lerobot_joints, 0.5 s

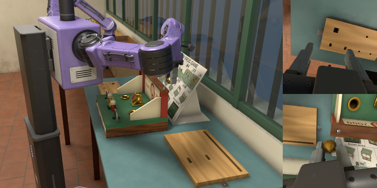R joints 114 79 75 131 -43 -115 -93, 382 -285 247, 0 0 -100, -3 100 0, 26. L joints 165 49 -6 123 -47 -61 31, 401 370 171, 0 0 -100, -20 -98 0, 69. Torso joints 787. Base. Camera -299 -1202 653, 47 80 -38, 86 -50 0
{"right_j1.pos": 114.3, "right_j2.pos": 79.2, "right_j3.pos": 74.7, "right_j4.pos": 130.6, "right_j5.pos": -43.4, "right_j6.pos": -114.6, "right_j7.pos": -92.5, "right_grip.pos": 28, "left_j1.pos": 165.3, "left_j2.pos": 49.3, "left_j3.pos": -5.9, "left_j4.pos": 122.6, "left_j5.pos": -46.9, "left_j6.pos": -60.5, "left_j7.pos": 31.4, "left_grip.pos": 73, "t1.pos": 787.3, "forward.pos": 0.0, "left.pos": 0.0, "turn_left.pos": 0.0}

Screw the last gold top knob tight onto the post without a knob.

{"right_j1.pos": 113.4, "right_j2.pos": 78.4, "right_j3.pos": 73.9, "right_j4.pos": 135.7, "right_j5.pos": -45.7, "right_j6.pos": -111.8, "right_j7.pos": -102.0, "right_grip.pos": 0, "left_j1.pos": 165.2, "left_j2.pos": 49.3, "left_j3.pos": -5.9, "left_j4.pos": 122.6, "left_j5.pos": -47.0, "left_j6.pos": -60.5, "left_j7.pos": 31.4, "left_grip.pos": 73, "t1.pos": 787.4, "forward.pos": -0.1, "left.pos": 0.0, "turn_left.pos": 0.0}
